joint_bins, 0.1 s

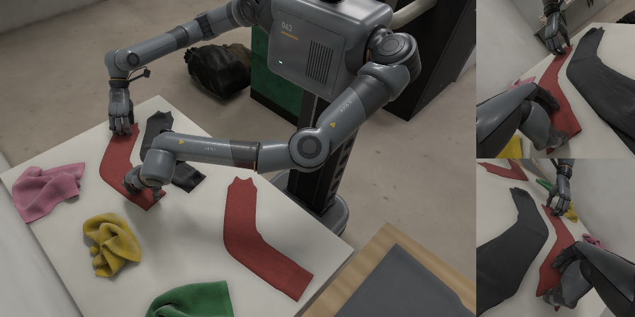R joints -7 57 6 102 82 -65 -42, 482 -438 141, 0 0 -100, 74 67 0, 43, tips 17 17 124, 26 76 125, 6 76 124, -15 77 121. L joints 62 8 -58 59 75 -56 -32, 599 -154 142, 0 -1 -100, -14 99 -1, 44, tips 17 -17 124, 26 -77 125, 6 -77 125, -15 -77 121. Torso joints 638. Base. Camera 840 459 953, -47 -48 -74, -71 71 0

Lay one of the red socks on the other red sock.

128 128 128 128 128 128 128 115 128 128 128 128 128 128 128 128 128 128 128 128 128 128 128 127 128 128 128 116 128 128 128 128 128 128 128 128 128 128 128 128 128 128 128 128
